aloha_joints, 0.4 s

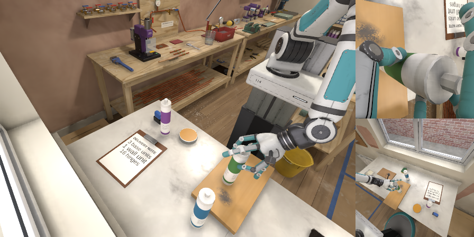R joints -33 33 125 112 -45 51, 506 93 190, 38 -53 -76, -76 -65 7, 42, tips 0 -32 146, 89 -29 145, 19 22 146, -5 26 143, -100 -32 140. Torso joints 906. Camera 957 178 708, -56 -49 -67, -71 71 7
[-0.573, 0.569, 2.178, 1.947, -0.780, 0.883, 0.26, 0.000, -0.032, 0.146, 0.089, -0.029, 0.145, 0.019, 0.022, 0.146, -0.005, 0.026, 0.143, -0.100, -0.032, 0.140, 0.906]

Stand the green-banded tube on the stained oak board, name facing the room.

[-0.574, 0.567, 2.180, 1.948, -0.781, 0.883, 0.34, 0.000, -0.038, 0.146, 0.096, -0.031, 0.142, 0.024, 0.030, 0.146, -0.013, 0.033, 0.144, -0.103, -0.033, 0.138, 0.906]
